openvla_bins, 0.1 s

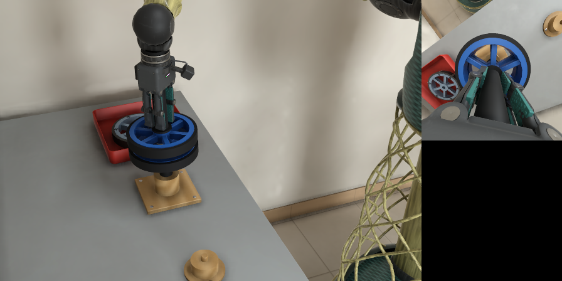R -121 -56 1258, 0 82 58, -45 52 -73, 29. Camera 868, 0 -84 -55

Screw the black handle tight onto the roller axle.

128 128 128 128 160 149 42
